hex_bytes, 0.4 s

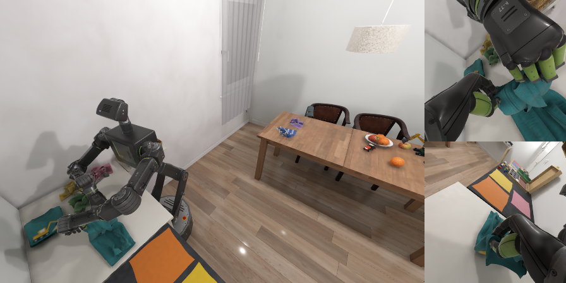R -657 871 546, 0 100 0, 76 1 -65, 1, tips 17 44 121, 20 61 125, 4 59 125, -13 54 122, -28 56 110. L -731 872 439, 0 100 0, 77 0 -64, 0, tips 18 -46 120, 21 -61 125, 4 -58 124, -13 -54 121, -28 -56 109. Base. Camera 1774, -2 58 81, 100 4 0

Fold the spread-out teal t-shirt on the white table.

8007F77FF800800800FFF8008008008008008008008008008008008008008008007F97EE7FD800800800FFF800800800800800800800800800800800800800800800800800800
